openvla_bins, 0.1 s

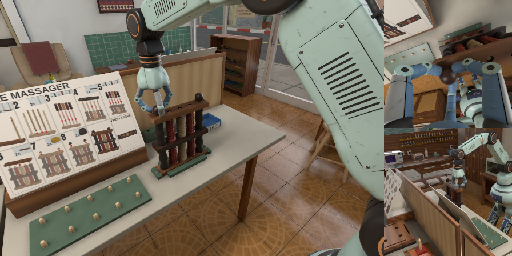R -111 -49 628, 2 85 52, 98 9 -20, 26, tips 0 -21 131, 22 4 132, -11 17 131. Base. Camera 1360, -2 -85 -53

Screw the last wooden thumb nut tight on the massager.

128 128 128 128 128 128 19 128 128 128 128 128 128 128 127 128 128 128 128
